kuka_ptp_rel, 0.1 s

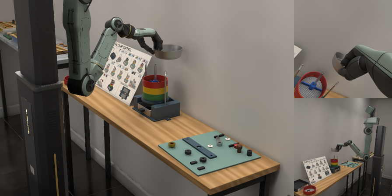R joints -28 -7 141 -33 -77 25, 525 109 355, 45 -8 -89, 88 -12 46, 0, tips 21 48 148, 27 68 150, 5 63 149, -16 66 145. Torso joints 766. Base. Camera -748 -1855 966, 50 79 -35, 85 -53 0

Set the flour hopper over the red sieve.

PTP_REL {A1 -4.18, A2 1.19, A3 -1.51, A4 -4.28, A5 -2.20, A6 3.16}
